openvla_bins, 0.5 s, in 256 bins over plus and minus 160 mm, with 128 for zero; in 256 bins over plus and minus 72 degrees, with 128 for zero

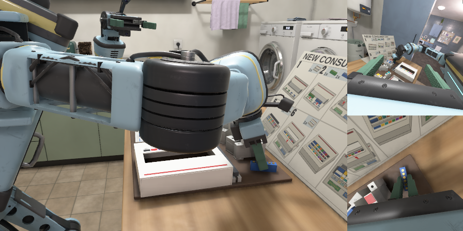R 211 112 622, 34 90 26, -17 33 -93, 13. L -118 -299 855, 58 33 -74, -81 13 -58, 110. Base. Camera 344, -1 -94 -33

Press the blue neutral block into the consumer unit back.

120 75 115 128 121 127 16 128 128 128 128 128 128 255 128 128 128
